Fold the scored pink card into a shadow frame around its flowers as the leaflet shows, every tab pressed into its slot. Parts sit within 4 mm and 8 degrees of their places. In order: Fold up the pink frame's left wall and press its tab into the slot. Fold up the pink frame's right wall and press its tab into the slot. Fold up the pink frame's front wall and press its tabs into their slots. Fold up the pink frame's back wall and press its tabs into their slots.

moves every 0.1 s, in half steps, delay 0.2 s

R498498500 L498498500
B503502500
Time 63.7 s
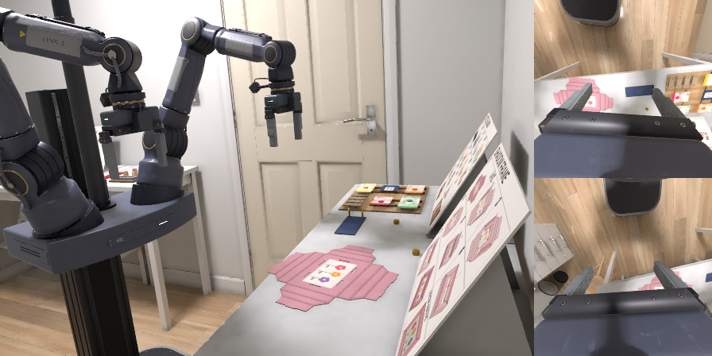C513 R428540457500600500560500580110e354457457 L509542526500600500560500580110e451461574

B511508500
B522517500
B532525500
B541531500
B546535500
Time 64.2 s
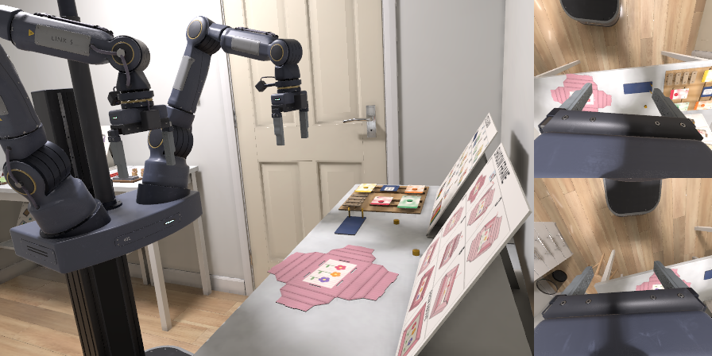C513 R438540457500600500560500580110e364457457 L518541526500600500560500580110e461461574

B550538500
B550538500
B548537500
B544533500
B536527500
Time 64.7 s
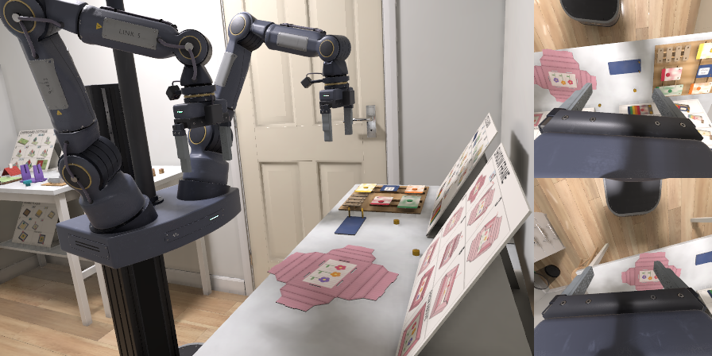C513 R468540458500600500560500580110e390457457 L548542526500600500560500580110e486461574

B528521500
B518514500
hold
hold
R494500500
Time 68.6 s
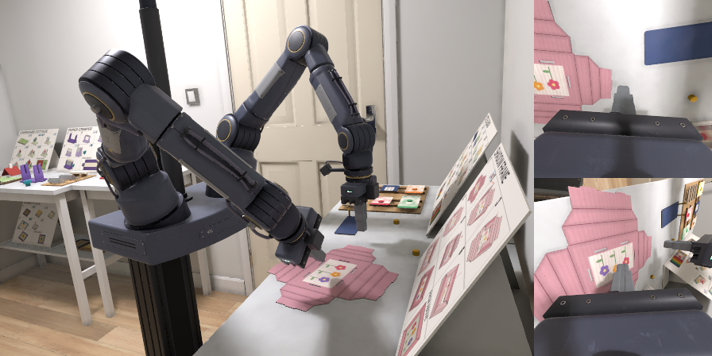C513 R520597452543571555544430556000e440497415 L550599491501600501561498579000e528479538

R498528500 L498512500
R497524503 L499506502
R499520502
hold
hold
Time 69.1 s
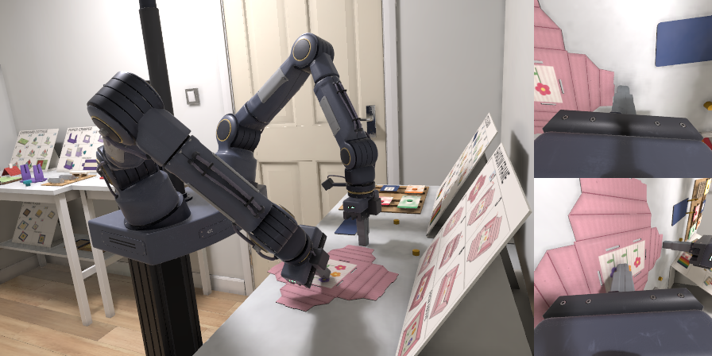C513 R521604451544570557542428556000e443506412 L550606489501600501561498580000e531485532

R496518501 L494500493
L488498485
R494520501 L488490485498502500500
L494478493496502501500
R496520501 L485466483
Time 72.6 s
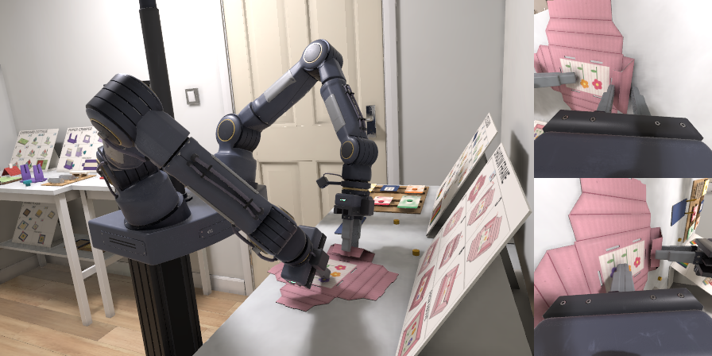C513 R521604451544569557542428555000e442507412 L538603473481595475558531575030e538490541

L485486481519500485500
L488488485521500484500
L491492490521500484500
L497502497519500485500
L501512504515500488500
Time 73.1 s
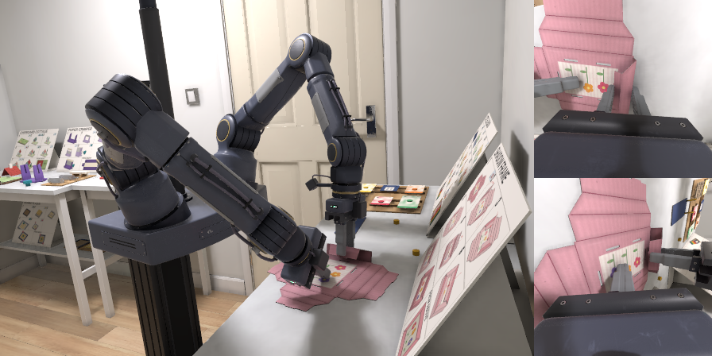C513 R521604451544569557542428555000e442507412 L535601469493599491561511579030e528486528

L503512505508500492500
hold
hold
L498500500500500500490
hold
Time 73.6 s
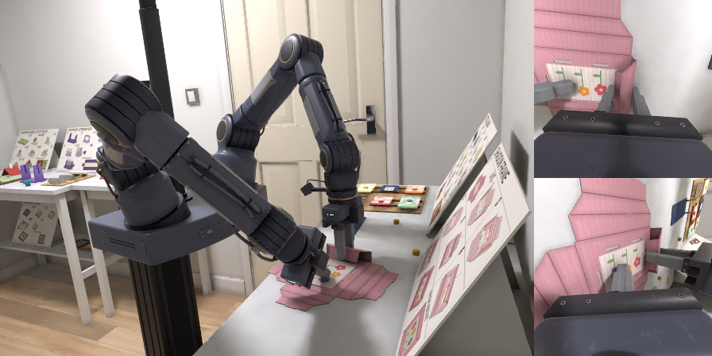C513 R521604451544569557542428555000e442507412 L535603470501600500561500579030e522486520

hold
hold
L498500500500500500497
hold
L498498499
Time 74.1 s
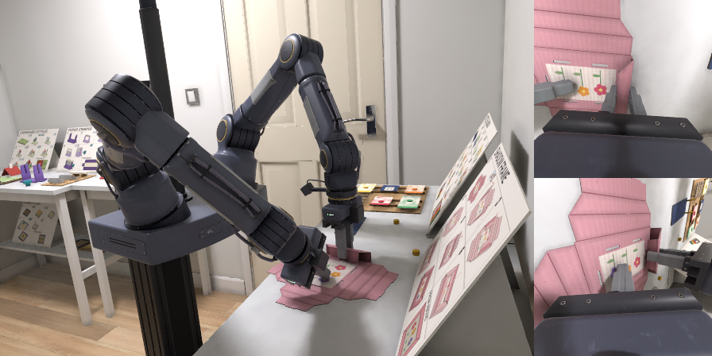C513 R521604451544569557542428555000e442507412 L535603470501600500561499579021e522486520

L498492499499500502496
L497490497499500502509
L495504497
L495522497
L500522502
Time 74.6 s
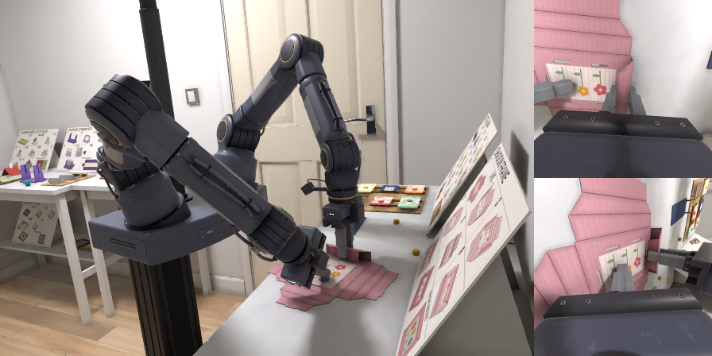C513 R521604451544569557542428555000e442506412 L535603470500600500561500579021e522486520

R496520501 L503518505498500500510
L501510506500500500506
L498500500
L498500499
hold
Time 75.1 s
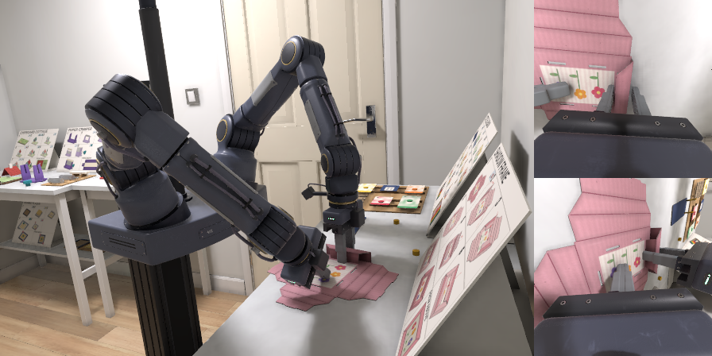C513 R521604451544569557542428555000e442507412 L536605470500600500561500579031e523487519

hold
hold
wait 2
R494494501 L500472500
R493470498495500505500 L498446500496500501496
R483456484486500512500 L490454494488500509500
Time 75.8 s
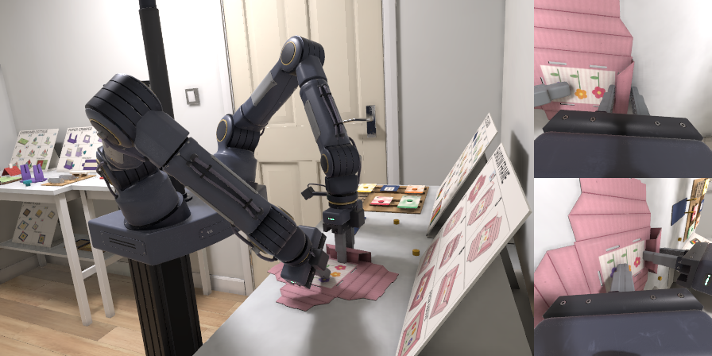C513 R521604451544570557542428555000e442506412 L536604470500600501561500579028e522486520

R471456468476500519500 L484480485478500518487
R461472452470500522500 L482496480472500521500
R453490444470500522500 L482498480472500521488
R449500439470500522500 L480498478472500521500
R449502439470500522500 L482498478470500522495
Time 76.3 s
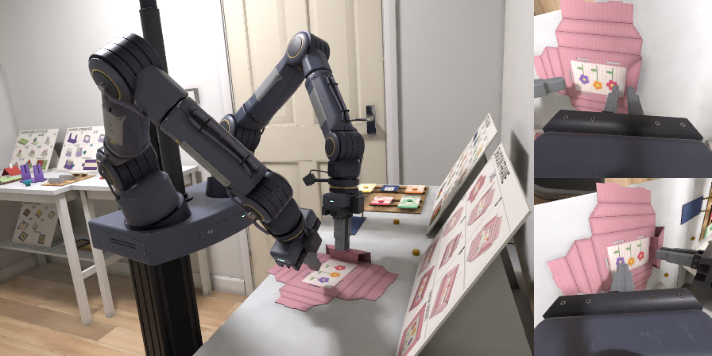C513 R513596441532585542552447567000e442487423 L532598466486597482560523577005e529485531

R449504437469500524500 L480500478470500522500
R449508439469500524500 L481502480471500524500
R453518444471500524500 L483508484470500522500
R458528449471500524500 L488514486470500522500
R474532470470500522500 L492514494470500522500
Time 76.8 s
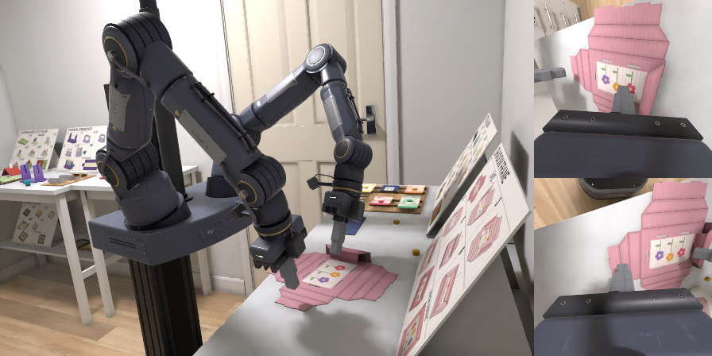C513 R500598425513598517560478577000e447480433 L527598460468585458552553567000e543496543

R489528488472500521500 L498514499472500521500
R498524500481500513500 L500518502483500513500
R500522502 L500524500
R498516500 L496526499
L496526501
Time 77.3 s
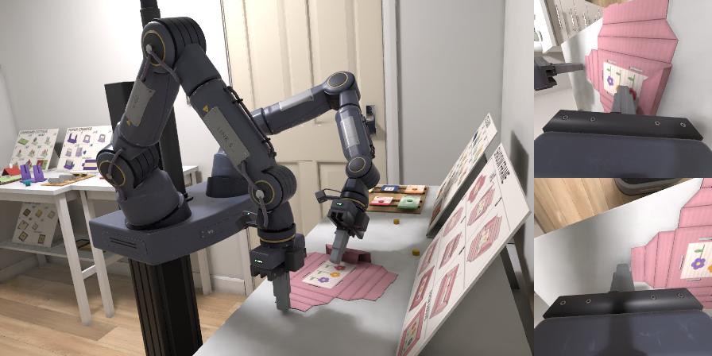C513 R497605420499600498561502579000e458481441 L527602459457571444544570556000e552512553

L499520502
R498504500
hold
hold
R504502509 L499520502
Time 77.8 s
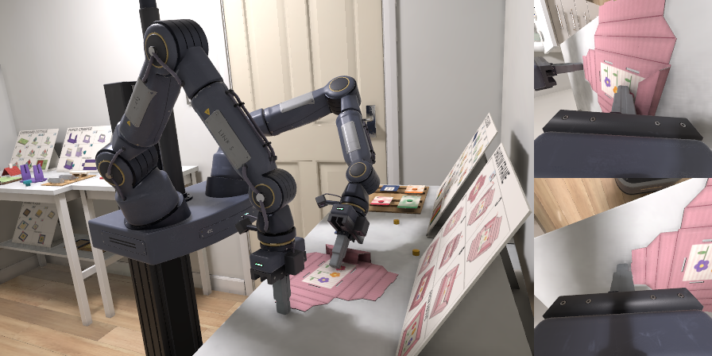C513 R497606420500600498561502579000e459482441 L527604459457570443543571555000e553515553

R510500514 L499522502
R510490514502500500500
R506478509504500499500
R515468519
R521468528
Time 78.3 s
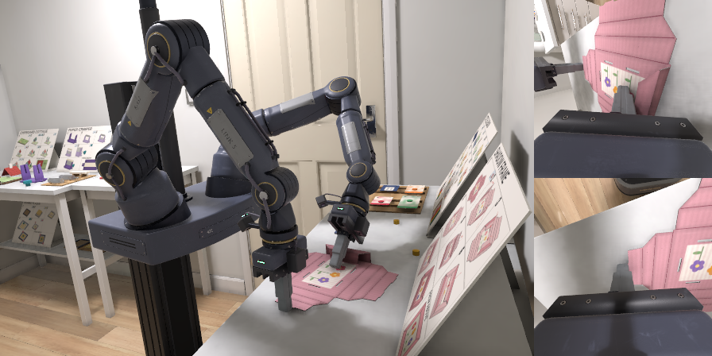C513 R498604422499600499561501579000e459481442 L527604459456570443543572555000e553515554

R519492524
R506518509
R500520500501500498500
R503506503
R504492509
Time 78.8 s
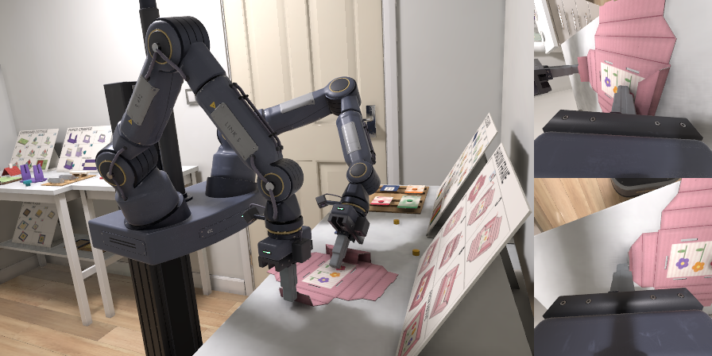C513 R501603425499600500561500579000e460480444 L527604459456570443543572555000e553516554

R507484511
R510472514
R513464517
R518464522
R521472528
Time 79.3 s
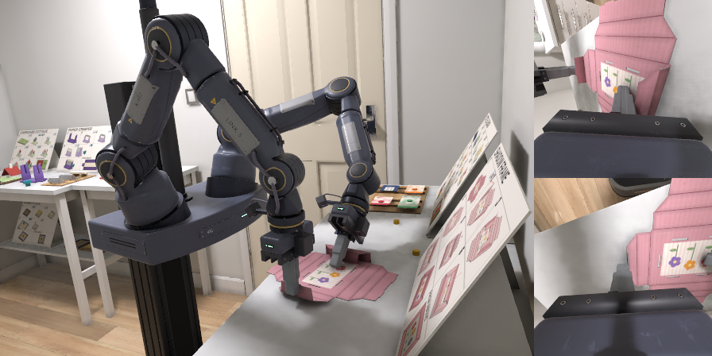C513 R503598428500600500561500579000e459478447 L527604459456570443543572555000e553516554

R525480533
R525490533
R521512528
R513530519
R509534512
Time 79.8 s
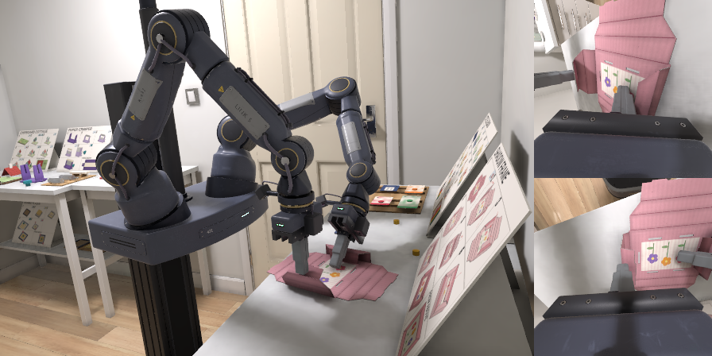C513 R508594435500600500561500579000e460476451 L527604459456570443543572555000e553516554

R503532505500500500530
R491510488
R479490474501500498500
R477480473509500494500
R482482480517500487500
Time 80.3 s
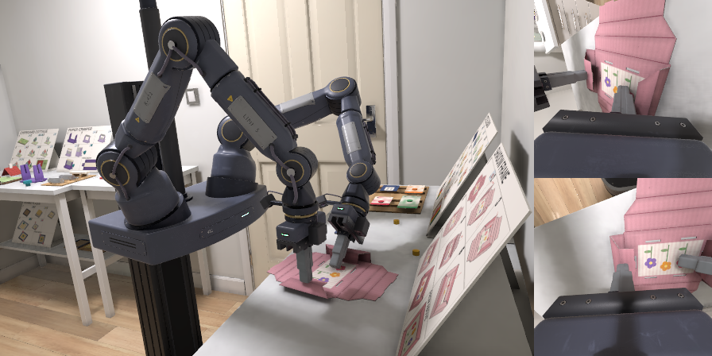C513 R509599436500600500561500579000e464479452 L527604459456570443543572555000e553516554

R491488490523500484500
R498494499522500482500
R506506509520500482500
R512520515517500485500
R513534519514500490500 L499522502504498499500
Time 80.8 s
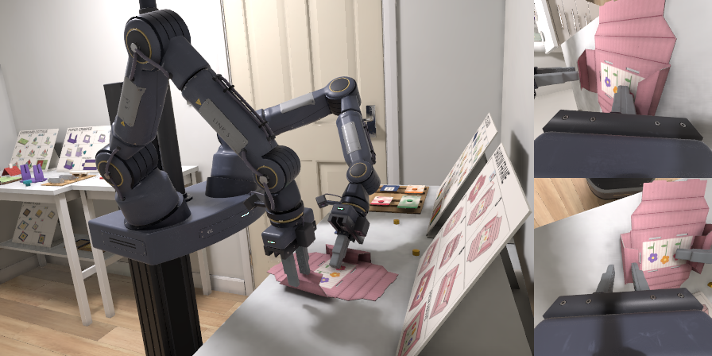C513 R506596433512598516560480578030e452478439 L527604459456570443543572555000e553516554

R511538518511500493500
R511526518500500500500
R513508517489500507500
R513492517483500513500
R513488517481500515500
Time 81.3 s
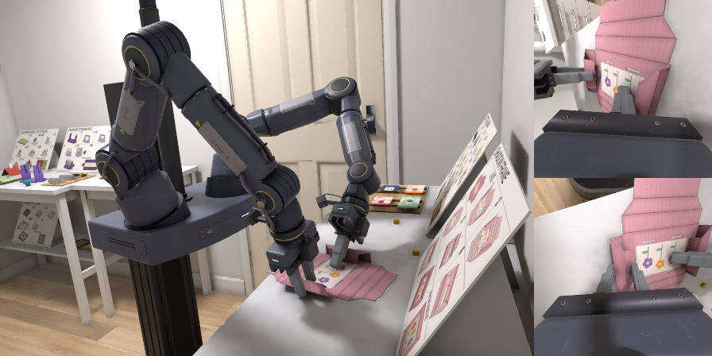C513 R510603437517596521559473576030e455484435 L527604459456569443542572555000e553516554

R510488516479500516500
R509492512479500516500
R503502503481500515500
R498512499485500512500
R497512497491500506500
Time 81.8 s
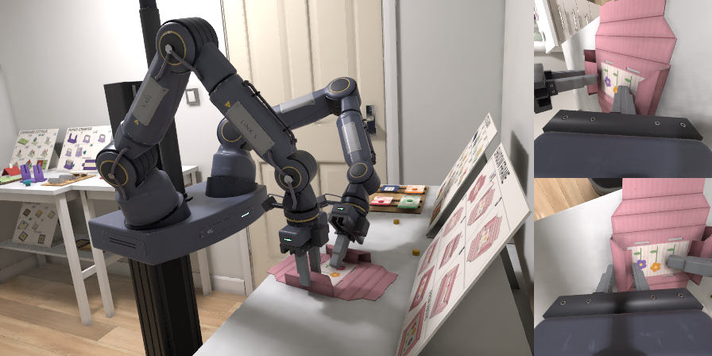C513 R512601440503600504561495579030e465480451 L527604459456569443542572555000e553516554

hold
hold
R500498500500500500490
hold
hold
hold
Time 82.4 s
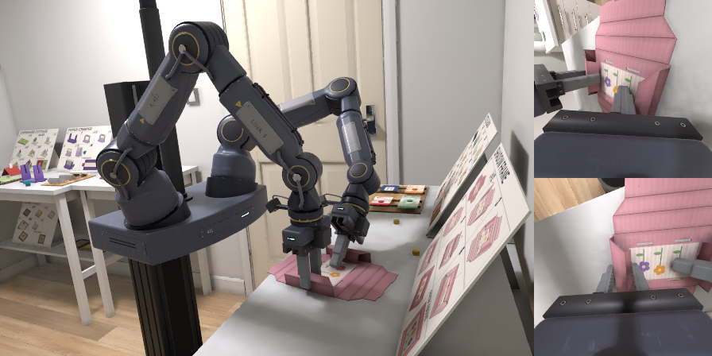C513 R512603440500600500561500579030e468481454 L527604459456569443542572555000e553516554

hold
R500500502500500498497
R500498502
R500492502
R501490504500500500496
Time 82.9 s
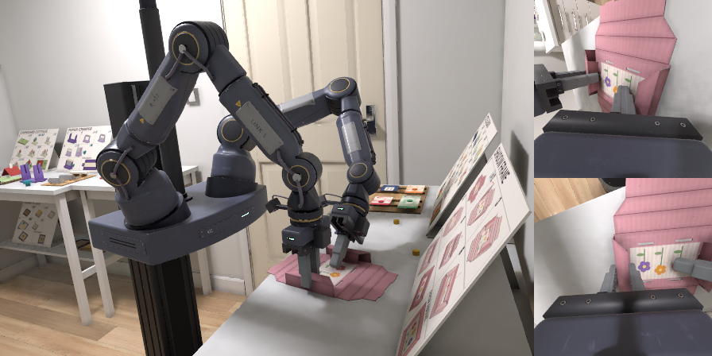C513 R512603440500600500561500579021e468481454 L527604459456569443542572555000e553516554

R501504504500500500509
R501522504
R498522500
R495520495504500499510
R495514497504500499506
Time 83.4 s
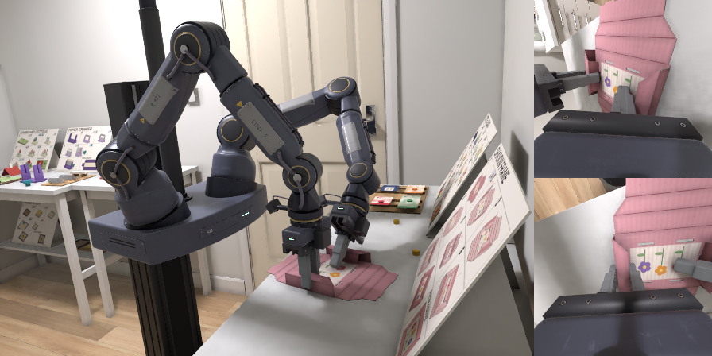C513 R512604440499600498561502579021e469482455 L527604459456569443542572555000e553516554

R500502500
hold
hold
hold
hold
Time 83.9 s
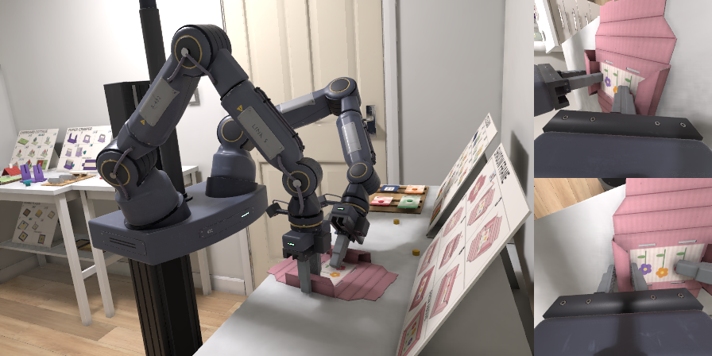C513 R512605440500600500561500579027e469483453 L527604459456569443542572555000e553516554

R498472499 L499526502
R496446501498498500500 L499528502
R489454513500484500500
R481484523500470500496
R476498529500462500500
R477498531500460500491
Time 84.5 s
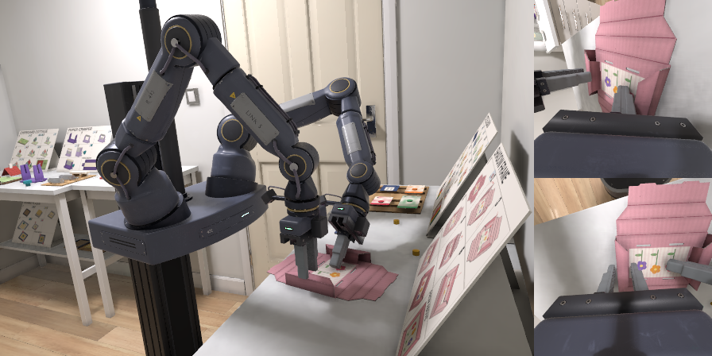C513 R510598442500600500555500584027e465478454 L527604459456569442542572555000e553516554

R475498531500462500500
R475498531502462500494
R476498529502462500500
R476500529500462500496
R475498531500462502500
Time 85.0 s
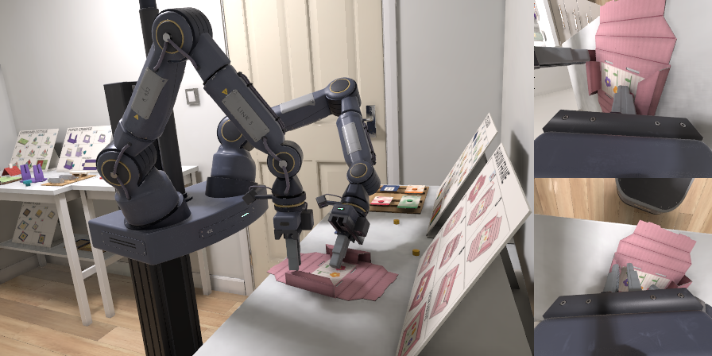C513 R504598450500600501522499598013e461475455 L527604459456569442542572555000e553516554

R477498531500462502491
R475500531500460500500
R475500531502460500500
R475498531502460500500
R476500529500462500500 L499528502505500497500
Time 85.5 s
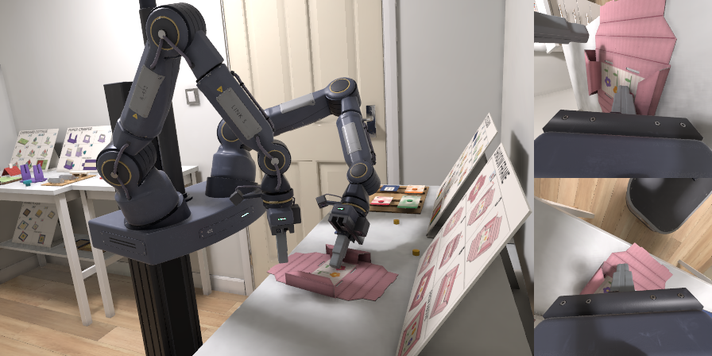C513 R498597458500600500486500599000e458472455 L527604459456569442542572555000e553516554

R477502531500462500500
R475502531500462502500
R477504531500462500500
R478510528502462500500
R481520521502462500500
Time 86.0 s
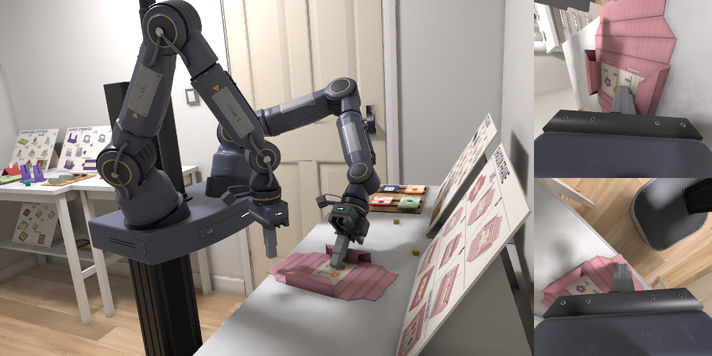C513 R491598467499600501450499586000e456470456 L527604459456569442542572555000e553516554

R487526514500460502500
R494524508500462500500
R499518502502464500500
R498518500500476500500
R500518498
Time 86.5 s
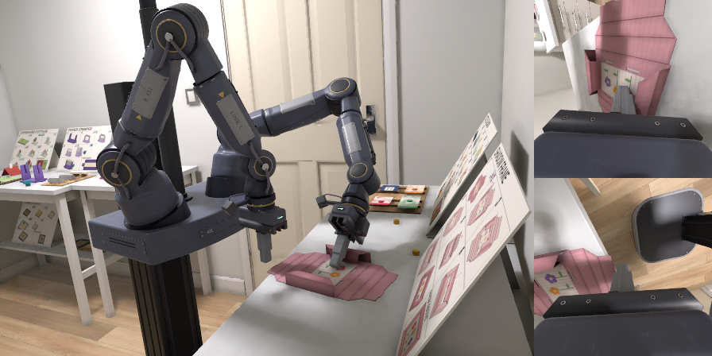C513 R489603470499600501425499567000e459473456 L527604459456569442542572555000e553516554

R500514500500500500500
R500508498
hold
hold
hold
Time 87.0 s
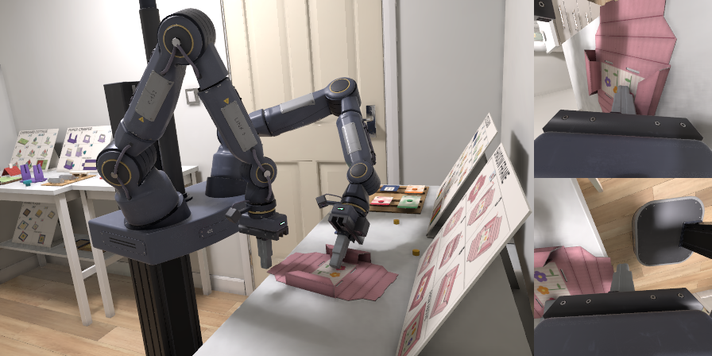C513 R489606470499600501421498561000e463476456 L527604459456569442542572555000e553516554

hold
hold
R500500498
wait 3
R510500491
R520498482
R515482488500500498500
R508468492497500497500
R516464490
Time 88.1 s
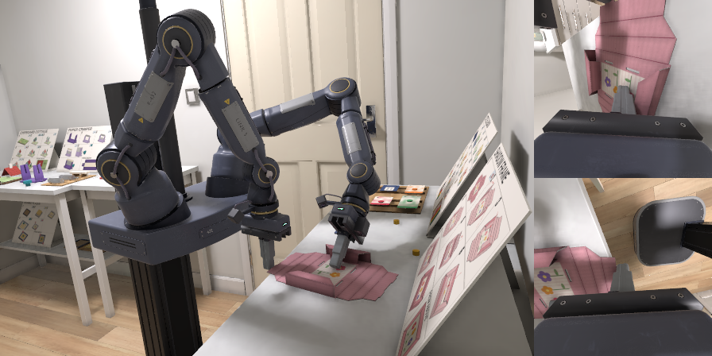C513 R490606469498600501421498561000e463476454 L527604459456569442542572554000e553516554

R525472483499500496500
R531486478
R533502477
R516522490
R497532505
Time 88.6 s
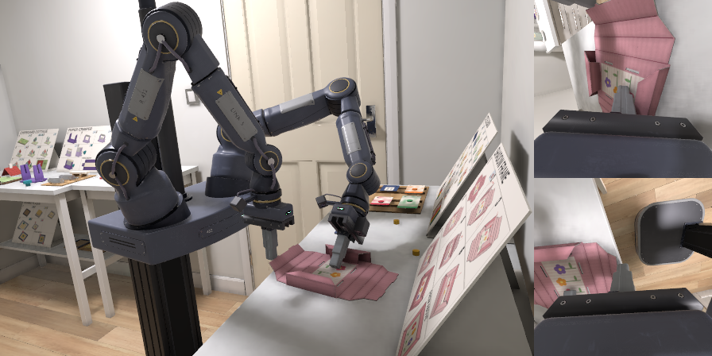C513 R494599465499600500420499561000e458474451 L527604459456569442542572554000e553516554

R495522503
R505498497
R517470485
R524452481
R528458479
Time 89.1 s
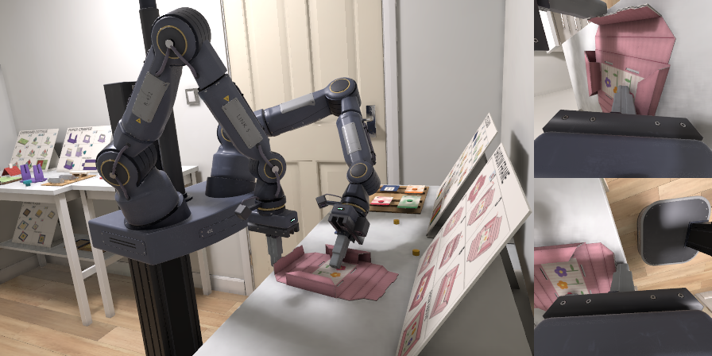C513 R496602465500600500421500561000e459475451 L527604459456569442542572554000e553516554

R526472479
R529482476
R532490473
R528510479
R517530485
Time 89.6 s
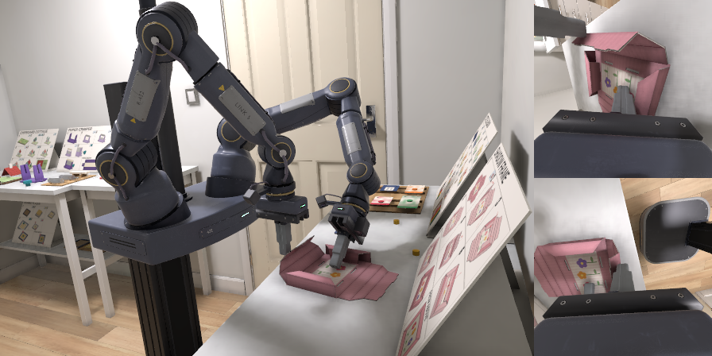C513 R502594460500600500421500561000e455474448 L527604459456569442542572554000e553516554

R508538492500500500500
R503542495500500500534
R496520501
R491496504500500498500
R486492510491500490500
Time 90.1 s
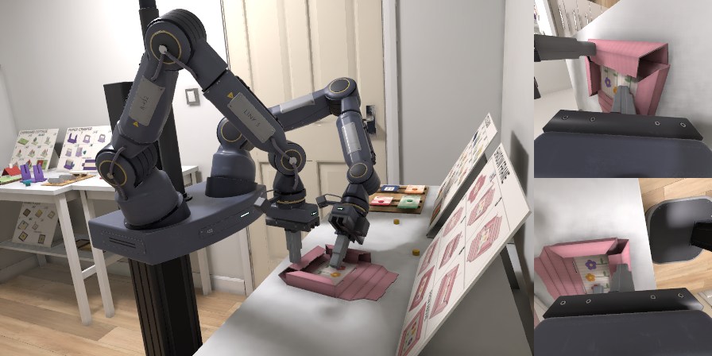C513 R506600457500600500421500561000e460478447 L527604459456569442542572555000e553516554

R483496513485500481500
R481490513481500476500
R484482510481500474500
R493490504481500476500
R502506500482500478500
